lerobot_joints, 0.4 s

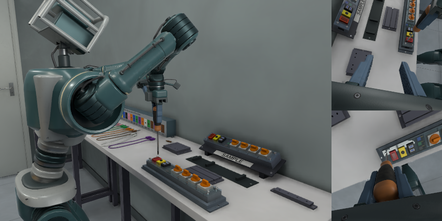R joints 134 24 -119 116 -56 69 85, 357 -72 1060, 1 -1 -100, -18 -98 1, 29. L joints 102 51 -87 100 -53 69 -42, 457 105 1122, 0 -66 -75, -100 1 0, 50. Torso joints 398. Base. Camera -197 -939 1288, 56 81 -18, 82 -57 -1
{"right_j1.pos": 133.8, "right_j2.pos": 23.9, "right_j3.pos": -118.7, "right_j4.pos": 115.9, "right_j5.pos": -56.2, "right_j6.pos": 69.1, "right_j7.pos": 85.4, "right_grip.pos": 26, "left_j1.pos": 101.8, "left_j2.pos": 51.0, "left_j3.pos": -86.6, "left_j4.pos": 100.4, "left_j5.pos": -53.3, "left_j6.pos": 69.1, "left_j7.pos": -42.2, "left_grip.pos": 46, "t1.pos": 398.3, "forward.pos": 0.0, "left.pos": 0.0, "turn_left.pos": 0.0}

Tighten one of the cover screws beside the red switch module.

{"right_j1.pos": 126.7, "right_j2.pos": 26.8, "right_j3.pos": -111.0, "right_j4.pos": 115.8, "right_j5.pos": -61.7, "right_j6.pos": 74.9, "right_j7.pos": 36.6, "right_grip.pos": 0, "left_j1.pos": 101.8, "left_j2.pos": 51.0, "left_j3.pos": -86.5, "left_j4.pos": 100.4, "left_j5.pos": -53.3, "left_j6.pos": 69.1, "left_j7.pos": -42.2, "left_grip.pos": 46, "t1.pos": 397.7, "forward.pos": 0.0, "left.pos": -0.1, "turn_left.pos": 0.0}
